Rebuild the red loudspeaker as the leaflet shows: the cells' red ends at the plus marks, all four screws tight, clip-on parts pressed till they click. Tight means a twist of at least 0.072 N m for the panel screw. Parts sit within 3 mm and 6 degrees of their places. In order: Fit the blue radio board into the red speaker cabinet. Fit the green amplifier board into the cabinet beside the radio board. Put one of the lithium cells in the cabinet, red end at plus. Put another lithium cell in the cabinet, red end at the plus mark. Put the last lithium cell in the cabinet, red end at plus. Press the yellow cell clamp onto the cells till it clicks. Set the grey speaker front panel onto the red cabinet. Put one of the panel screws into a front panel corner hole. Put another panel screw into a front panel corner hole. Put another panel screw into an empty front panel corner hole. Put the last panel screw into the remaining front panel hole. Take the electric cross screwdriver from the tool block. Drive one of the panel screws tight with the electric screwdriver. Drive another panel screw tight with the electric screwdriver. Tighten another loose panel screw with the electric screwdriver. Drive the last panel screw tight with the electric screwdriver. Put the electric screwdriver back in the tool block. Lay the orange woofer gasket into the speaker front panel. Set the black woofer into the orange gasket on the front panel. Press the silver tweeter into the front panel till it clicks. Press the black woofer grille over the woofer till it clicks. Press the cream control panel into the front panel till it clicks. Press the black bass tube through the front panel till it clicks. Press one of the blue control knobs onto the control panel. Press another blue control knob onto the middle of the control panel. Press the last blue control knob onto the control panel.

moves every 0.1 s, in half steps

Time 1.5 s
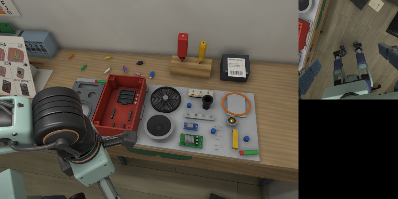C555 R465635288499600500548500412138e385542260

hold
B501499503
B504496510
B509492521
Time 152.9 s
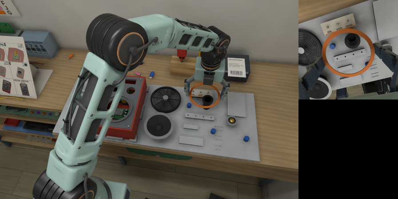C555 R538686379500600501598500479121e481570332

R394496493
R393496491
R393494491499500501500
R396494491
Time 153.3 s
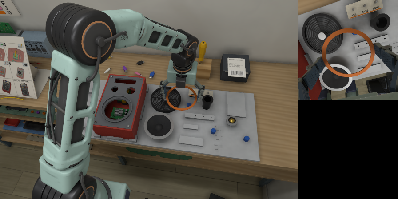C555 R517685377500600500598500479121e468561327

R393496491
R394496490
R393496491
R396496491
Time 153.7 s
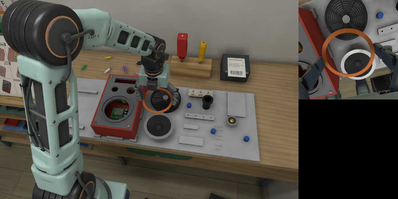C555 R494684374500600500598500479121e456554321

R396496491
R393496491
R393498491
R394500490
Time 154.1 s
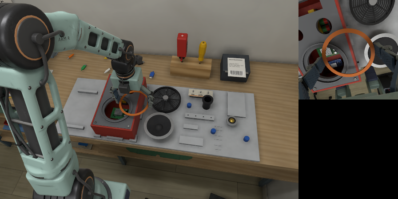C555 R467683372501600500598499479121e447550315

R399504491
R420510494
R442514495
R470510497
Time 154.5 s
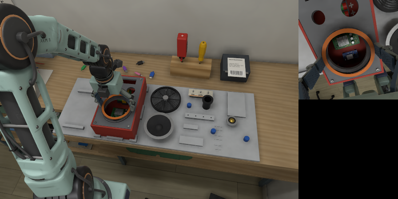C555 R452685370501600500598499479121e441549313

R492504500501500501500
R500500500
hold
hold
hold
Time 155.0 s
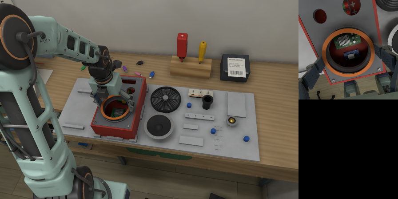C555 R451685370500600500598500479121e441549313

R503506500
R503510500
R501510501
hold
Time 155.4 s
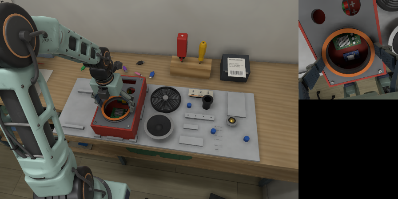C555 R452687370500600500598500479121e441549314

R500502500
hold
hold
R500500500500500500510
R500500500500500500507
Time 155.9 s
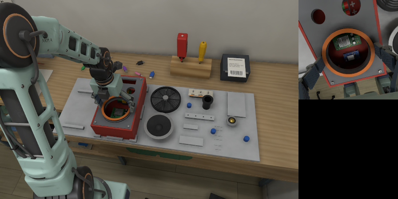C555 R452687370500600500598500479121e441549315

hold
hold
hold
hold
R501476499
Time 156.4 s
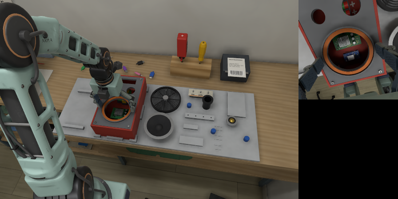C555 R452687370500600500598500479128e441549315

R506454498500502500500
R525456489500512500500
R546472483499522501508
R565490477499530501500
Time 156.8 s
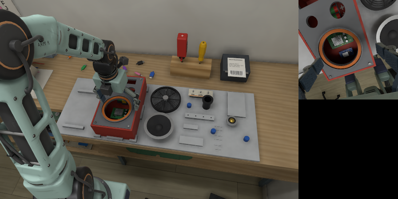C555 R457679368500600500596500471129e443547307

R575502473499534499500
R578510470499536499500
R577514469500536500500
R578518470500536500500
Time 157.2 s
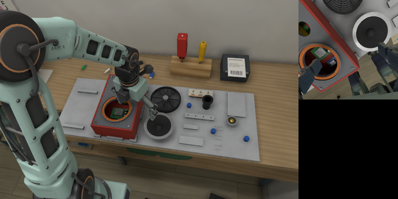C555 R476681361499600500582501443136e447547307

R577524472499534499500
R575536473499534499500
R570548473499532499500
R548550481500522500500
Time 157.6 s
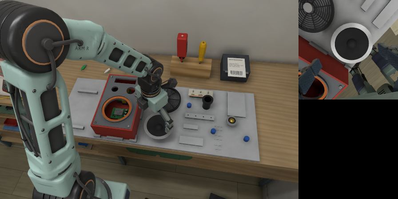C555 R492690355499600499566500425136e453550315

R526546490500512500500
R510526496
R501510499500500497500
hold
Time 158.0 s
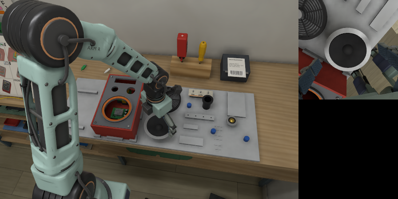C555 R494695355499600499564500423136e457553320

hold
hold
hold
R499514501
R499526501
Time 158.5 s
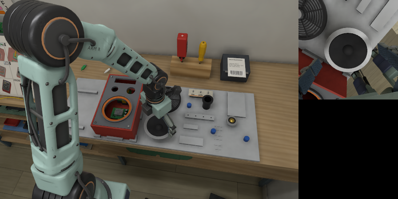C555 R493697355500600499564499423136e457554321

R500528500
R501522499
R500512500
hold
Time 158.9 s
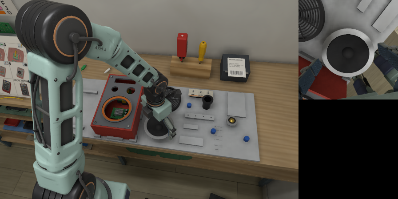C555 R494701355500600499564499423136e459556324

hold
R500500500500500500474
hold
hold
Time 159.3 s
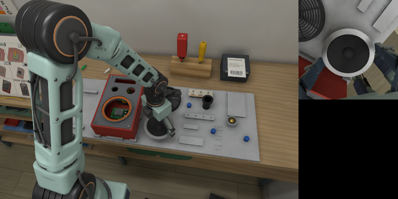C555 R494701355500600499564499423126e459556324

hold
hold
hold
hold
hold
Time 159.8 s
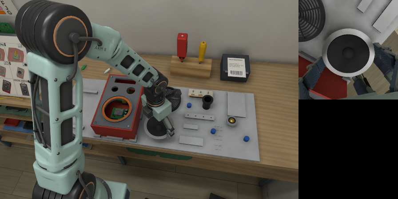C555 R493701355500600499564499423119e459556324

R500470500
R496438501
R483412505
R470400511
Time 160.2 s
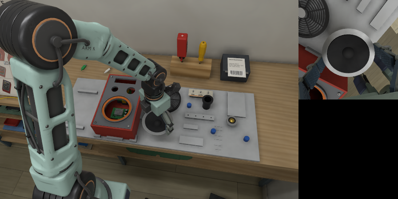C555 R492689355500600499564500423119e453551316

R452406519
R435422526
R419442532
R404458537
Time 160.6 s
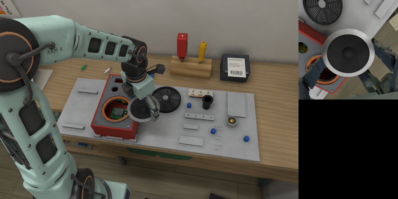C555 R478672360500600499564499423119e446545302

R399472540
R403482538
R413492532
R428504527
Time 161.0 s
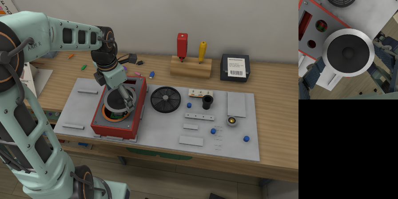C555 R457668368501600499564498423119e442545301

R457528517
R485550508
R499558501
R501552499e489514539
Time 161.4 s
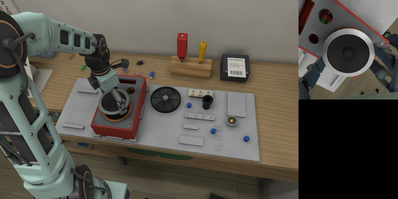C555 R452678370500600498564499423119e440547308

R501530499
hold
hold
R500496500
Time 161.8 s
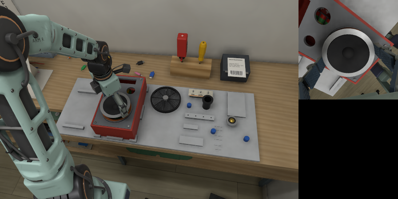C555 R452682370500600499564499423119e438548311

hold
R500504500
R500508500
R500508500
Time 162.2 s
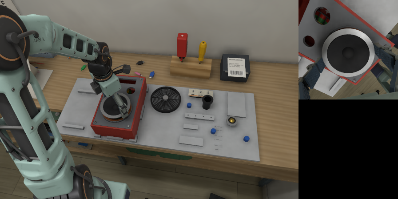C555 R452683370500600499564499423119e438549312

R500506500
R501510499
R500512500
R500510500
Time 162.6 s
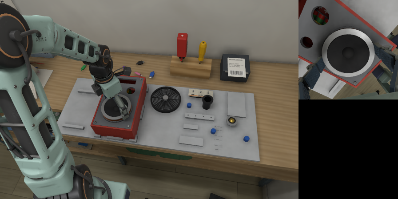C555 R452686370500600499564499423119e438549315

R500506500
hold
hold
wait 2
R500498500500500500510
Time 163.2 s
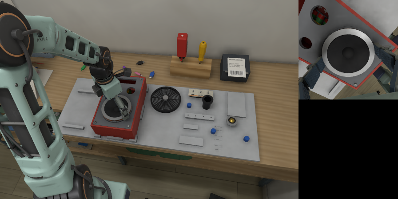C555 R452687370500600499564499423119e438550315

R500500500
hold
hold
hold
hold
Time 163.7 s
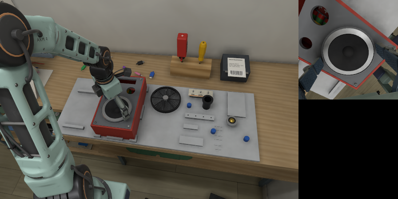C555 R452687370500600499564499423129e438550316

R501478499
R506456498
R527458497
R554474495500500500460
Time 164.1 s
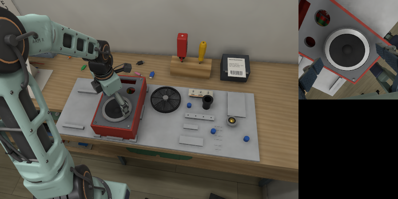C555 R454680370500600499564499423129e439548310

R581490492500500500460
R598500490500500500460
R607506491500500500460
R607512491500500500460
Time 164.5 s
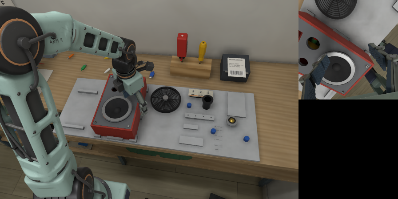C555 R474679368499600499564500423095e446548312

R605514489499500499463
R605514489
R604516490
R604516490
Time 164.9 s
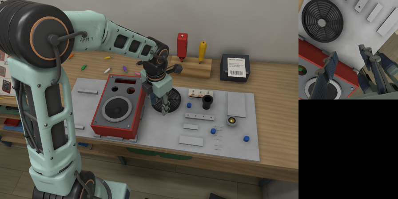C555 R495682367499600499564500423058e455553319

R605516489
R603516489
R605516489
R604514490
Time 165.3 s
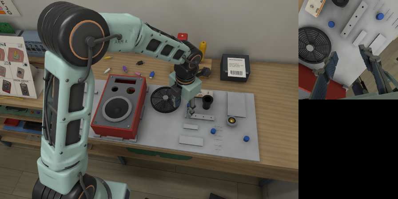C555 R521686364499600499564500423058e467559325

R604514490
R604516490
R605518489
R604520490
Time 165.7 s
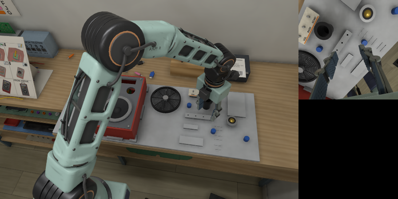C555 R544690362499600499564500423058e482569329

R601520490501500499500
R597522491
R578524492
R554524495
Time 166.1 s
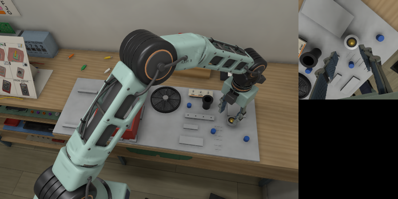C555 R563694361498600499564500423058e496581330

R526516499
hold
hold
hold
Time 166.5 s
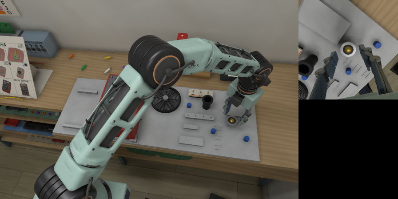C555 R568697360499600499564500423058e498583330

hold
hold
R500512500
R500526500
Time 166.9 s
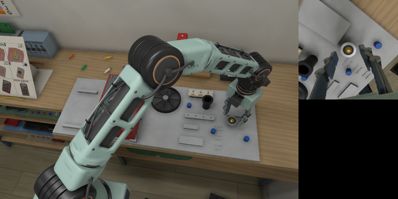C555 R568698360499600500564500423058e498584330

R500530500
R500522500
R499512499
hold
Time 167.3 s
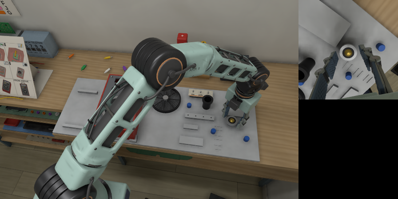C555 R568703360499600499564500423058e499586331

hold
R500500500500500500476
hold
hold
hold
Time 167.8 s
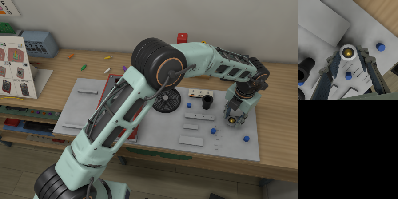C555 R567703360499600499564500423043e499586331

hold
hold
hold
hold
R496474501
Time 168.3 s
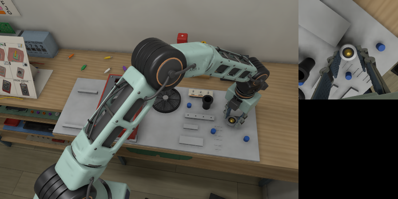C555 R567703360499600499564500423042e499586331

R487446504
R464432511500496500500
R441434518500492500500
R422446524499490501500e436448501
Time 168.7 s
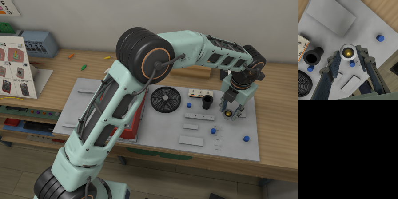C555 R560690362500600500566500425042e491576329

R412456528499488501500
R408470529499488501500
R403478530499488501500
R403484530499488501500
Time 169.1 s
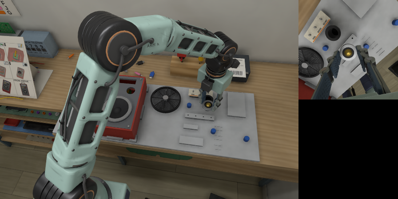C555 R540682368500600500573500431042e477565328

R402488531499488501500
R402490531500488503500
R402490531501488501500
R403488530500488500500
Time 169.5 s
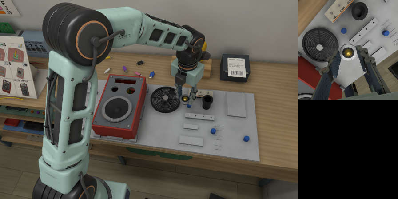C555 R518680375500600500579500438042e465559326

R401488530499488501500
R403490530499488501500
R403490530500488503500
R402488531501488501500
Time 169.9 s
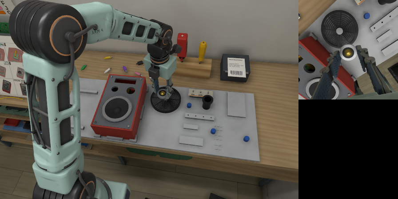C555 R496677382500600499584500446042e455555324

R402490528500488500500
R401490530500486500500
R401492530500486503500
R399492531500488503500
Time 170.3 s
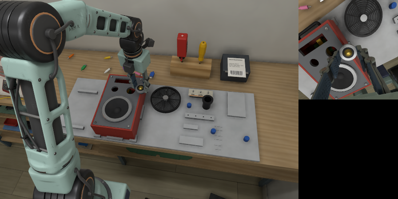C555 R474675388500600499589500455042e447553322

R403494530500488500500
R405500529500488500500
R409506527501488501500
R429516523500492503500
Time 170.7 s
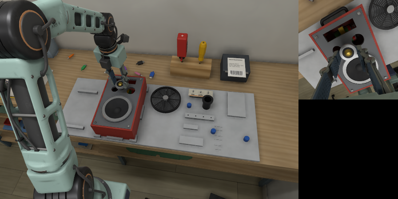C555 R456675393500600499592499462042e441554323

R452522516500494503500
R480516507
hold
hold
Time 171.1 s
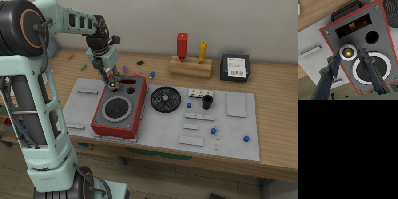C555 R447679396499600499594500465042e439556326

hold
R500504500
R501508501499500499500
R501510501
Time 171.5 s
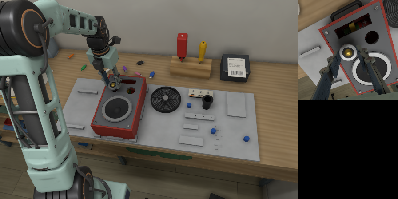C555 R447679396499600499594500465042e439556327

R500510500
R500514500
R500518500
R500518500
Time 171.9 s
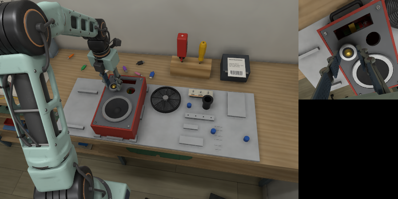C555 R447683396500600499594500465042e439557329

R500512500
R500506500
hold
hold
